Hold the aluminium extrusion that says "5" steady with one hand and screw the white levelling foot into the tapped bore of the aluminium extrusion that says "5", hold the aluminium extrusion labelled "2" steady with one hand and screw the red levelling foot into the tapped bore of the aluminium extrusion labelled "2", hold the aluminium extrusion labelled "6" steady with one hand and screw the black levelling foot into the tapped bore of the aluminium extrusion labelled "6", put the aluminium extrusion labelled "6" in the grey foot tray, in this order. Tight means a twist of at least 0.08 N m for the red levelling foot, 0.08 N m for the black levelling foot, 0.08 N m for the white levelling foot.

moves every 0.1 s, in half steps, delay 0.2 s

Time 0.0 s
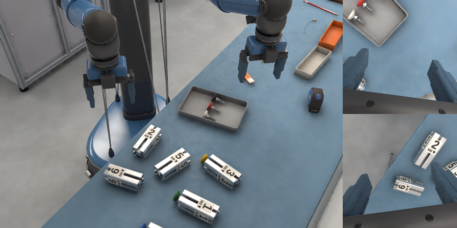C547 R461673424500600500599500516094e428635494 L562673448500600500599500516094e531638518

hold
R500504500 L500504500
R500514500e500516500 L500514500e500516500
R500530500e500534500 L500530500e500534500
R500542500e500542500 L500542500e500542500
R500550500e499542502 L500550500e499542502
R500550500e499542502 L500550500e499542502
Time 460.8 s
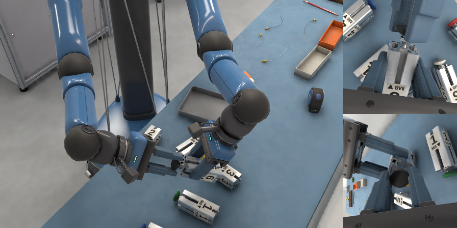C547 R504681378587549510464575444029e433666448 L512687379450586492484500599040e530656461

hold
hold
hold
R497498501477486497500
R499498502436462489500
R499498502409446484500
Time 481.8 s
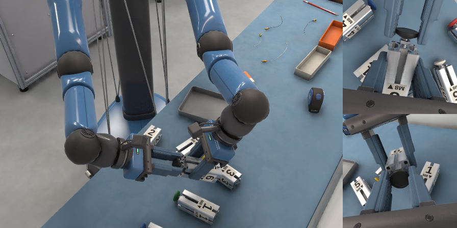C547 R504681378588547512502522402029e433663447 L512687379450586492484500599040e530656461

R500498500583550514500
R500498500546526506500
R500498500512508502500
hold
hold
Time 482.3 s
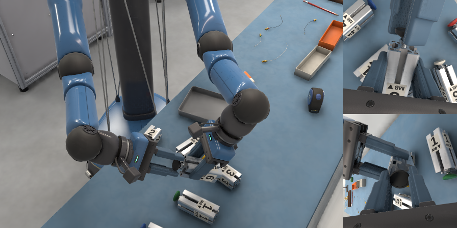C547 R505681378587549510465574443029e433665448 L512687379450586492484500599040e530656461

R499498502500500500506
hold
hold
hold
R499500502484490496500
R501500503447468490500
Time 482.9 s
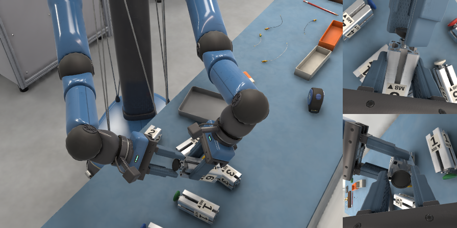C547 R505681378586549510464574443035e433666448 L512688379451587492484499599040e530656461

R501498503417452486500
R499498502408446486500
R499498502406444485500
R501498503405442484500
R501500503405442484500
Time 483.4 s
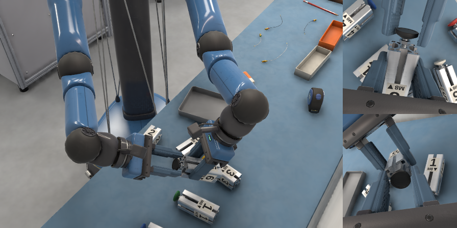C547 R505681378587547512500525403035e433665448 L512688379451587492484500599040e530656461

R498500504406442485500
R498500504406444485500
R499498502405444484500
R499500502405444484500
R499498502404442486500
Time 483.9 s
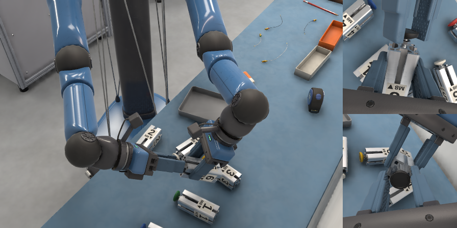C547 R504681378586548517546440435035e434657446 L512688379451587492484500599040e530656461

R499500502402440485500
R499500502400440484500
R499502502400440484500
R500500500400440484500
R498498499400442484500
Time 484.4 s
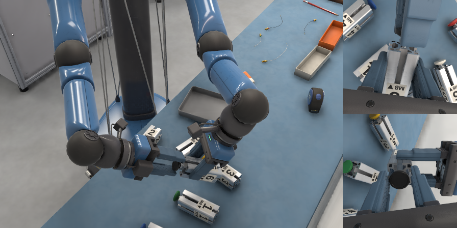C547 R504681379583552519543418537035e435653445 L512688379451587492484500599040e530656461

R497500501401440482500
R500502500402440485500
R500498500402442485500
R500500500400440484500
R500498500401440482500
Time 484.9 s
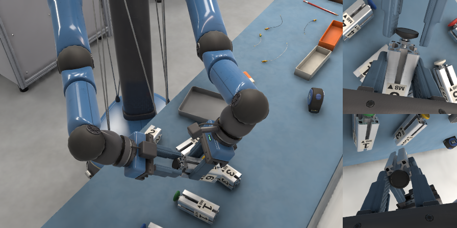C547 R504682378582556514492487599035e435658446 L512688379451587492484500599040e530656461

R500498500403440483500
R500498500400440484500
R500498500400440484500
R502498501401442482500
R502498501403442483500
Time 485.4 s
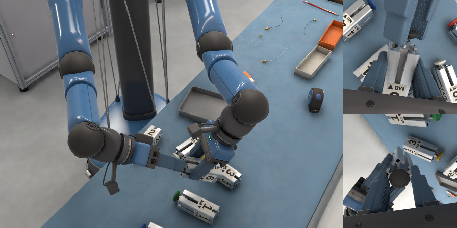C547 R504682378584554510449571549035e434664448 L512688379451587492484500599040e530656461

R499500502436460489500
R500498500475486496500
R500498500
R499498502500500500500
R499498502
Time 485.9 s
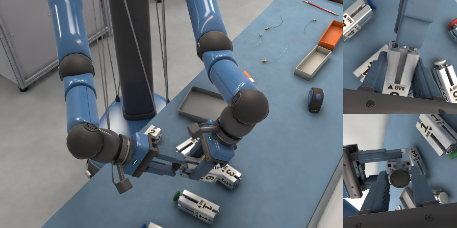C547 R504681378586551509451586484035e434667449 L512688379451587492484500599040e530656461

R499498502500500500491
hold
hold
hold
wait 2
R500500500503502499500
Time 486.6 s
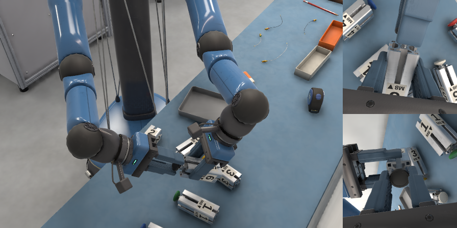C547 R504681378586551509451586484029e434667449 L512688379451587492484500599040e530656461

R500500500536520505500
R499500502575544512500
R499500502594556515500
R501500503599558518500
R499500502600558516500
R499500502600558516500
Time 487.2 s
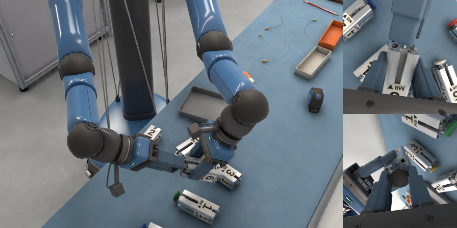C547 R504682378584553510448577537029e434666448 L512688379451587493484500599040e530656461

R499500502600558516500
R500500504599558518500
R500500504599558518500
R500498504600558516500
R501498503600558516500
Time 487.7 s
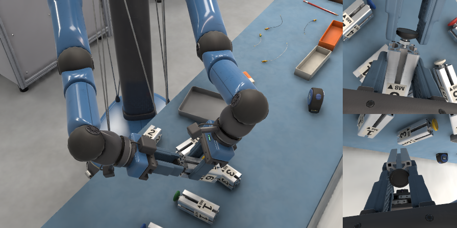C547 R504682378583554515484498599029e435659446 L512688379451587493485499599040e530656461

R501498503600558516500
R501498503599558518500
R501498503599558518500
R503496504600558516500
R503498504600558516500
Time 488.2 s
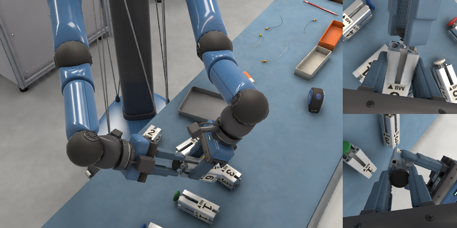C547 R504681378584551518537421549029e434653445 L512688380450587493485499599040e530656461

R503496504598556515500
R503496504595556516500
R501496503595554516500
R503498504595554516500
R504496502595556516500
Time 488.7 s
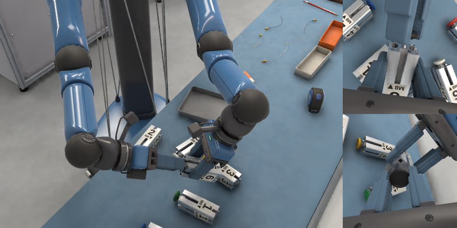C547 R505681378587547517548432445029e434658446 L512687380450586493485499599040e530656461

R504496502594556515500
R502496501595556514500
R502498501595556514500
R502498501595556516500
R502498501597556517500
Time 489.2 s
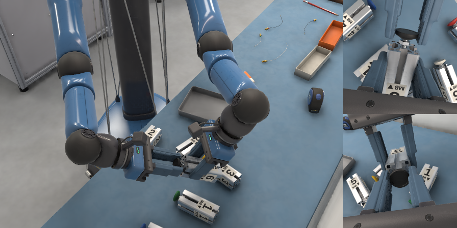C547 R505681378588546512506514401029e433665448 L512687379450586492485500599040e530656461

R502498501579548512500
R502498501539524507500
R500498500511506501500
hold
hold
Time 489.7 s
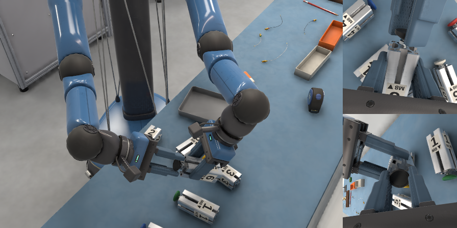C547 R505681378587549510465573442029e434667448 L512688379450586492484500599040e530656461

R499498502498500499506
hold
hold
hold
hold
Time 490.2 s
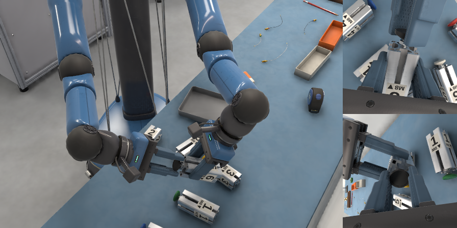C547 R505681378587549510465574442029e433667449 L512688379450586492484500599040e530656461

hold
R502498501481490497500
R502498501444468491500
R499498502416450488500
R499498502406444485500
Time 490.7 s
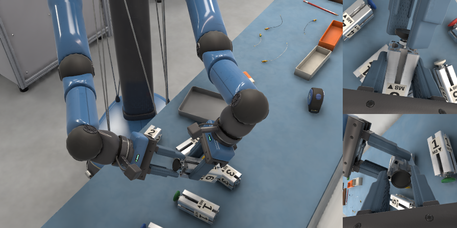C547 R505681378587548509468570437035e433667449 L512688379451587492484500599040e530656461

R499498502405442484500
R498498504405444484500
R500498504406444485500
R501500503406444485500
R499498502405442484500
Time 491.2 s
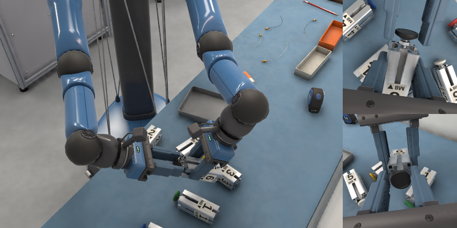C547 R505681378588546514523486404035e433663447 L512688379451587492484500599040e530656461

R498502504405442484500
R499500502405444484500
R499500502404444486500
R499500502402442485500
R499500502400440484500
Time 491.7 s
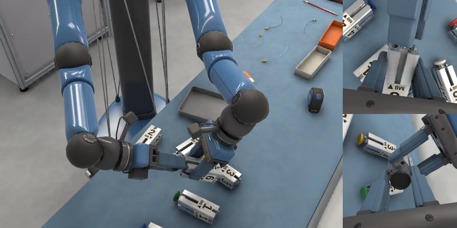C547 R505681379585549519552419474035e434655445 L512688379451587492484500599040e530656461

R500500500400440484500
R498500499400440484500
R498498499400440484500
R500500500402440485500
R500500500400440484500
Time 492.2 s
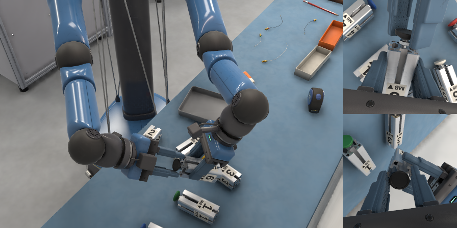C547 R504682378582554518524438575035e435654445 L512688379451587492484500599040e530656461

R500500500401442482500
R500500500403442483500
R500498500402440485500
R500498500400440484500
R500498500401440482500
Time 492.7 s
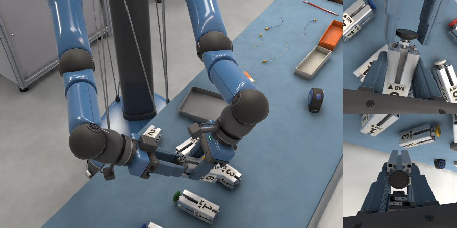C547 R504682378582556512469527591035e435661447 L512688379451587492484500599040e530656461

R500498500401442482500
R500498500400442484500
R500498500406444485500
R502498501440462489500
R500498500478486495500
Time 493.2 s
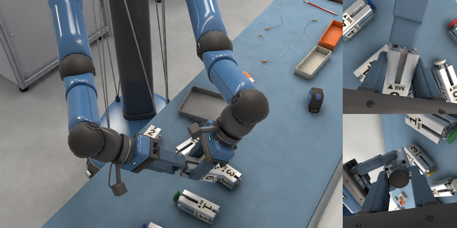C547 R505682378585553508447583516035e434667449 L512688379451587492484500599040e530656461

hold
hold
R501498503500500500492
hold
hold
hold
